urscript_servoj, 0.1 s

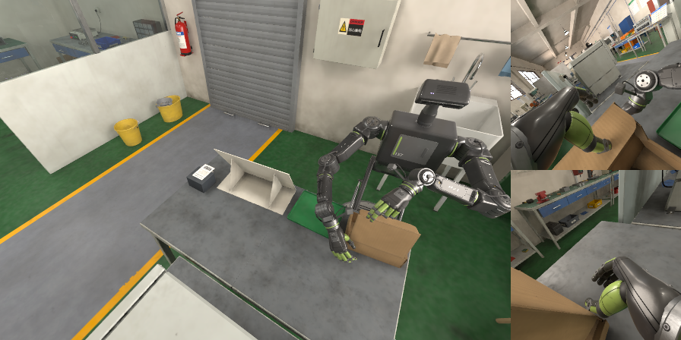R joints 68 27 -59 49 102 -57 8, 655 -121 854, -23 67 -71, 97 23 -10, 35, tips 15 22 124, 21 73 125, 4 73 125, -12 73 121, -27 75 109. L joints 86 14 -72 95 37 -65 59, 578 -97 1042, 38 -26 -89, -81 37 -46, 77, tips 16 -1 125, 24 -93 125, 7 -93 126, -10 -40 66, -21 -39 59. Torso joints 338. Base. Camera 1277 -226 1825, -63 -37 -69, -48 88 -3
servoj([1.1811, 0.4751, -1.0307, 0.8575, 1.7802, -0.9870, 0.1453]) # right
rq_move(161) # right
set_thumb([0.015, 0.022, 0.124]) # right
set_index([0.021, 0.073, 0.125]) # right
set_middle([0.004, 0.073, 0.125]) # right
set_ring([-0.012, 0.073, 0.121]) # right
set_little([-0.027, 0.075, 0.109]) # right
servoj([1.5032, 0.2513, -1.2567, 1.6542, 0.6493, -1.1371, 1.0288]) # left
rq_move(50) # left
set_thumb([0.016, -0.001, 0.125]) # left
set_index([0.024, -0.093, 0.125]) # left
set_middle([0.007, -0.093, 0.126]) # left
set_ring([-0.010, -0.040, 0.066]) # left
set_little([-0.021, -0.039, 0.059]) # left
set_torso([0.338])
set_base([0.000, 0.000, 0.0000])

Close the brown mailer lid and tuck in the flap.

servoj([1.1808, 0.4749, -1.0298, 0.8569, 1.7806, -0.9880, 0.1447]) # right
rq_move(159) # right
set_thumb([0.015, 0.021, 0.124]) # right
set_index([0.021, 0.072, 0.124]) # right
set_little([-0.028, 0.075, 0.110]) # right
servoj([1.4772, 0.2663, -1.2735, 1.7344, 0.6053, -1.1717, 1.0835]) # left
rq_move(48) # left
set_thumb([0.015, 0.000, 0.124]) # left
set_little([-0.022, -0.039, 0.060]) # left
